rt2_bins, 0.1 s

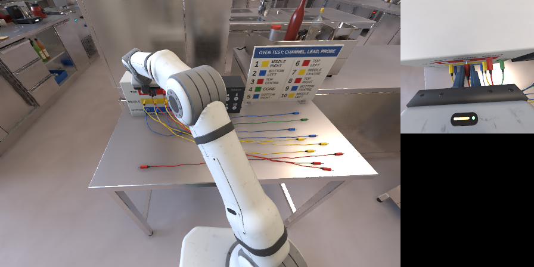R 678 421 164, 50 5 -86, 10 -100 -1, 12. Base. Head 3 46. Camera 3 154 591, 70 4 -72, 5 -100 0

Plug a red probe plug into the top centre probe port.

0 131 128 128 128 128 128 254 128 128 128 128 128
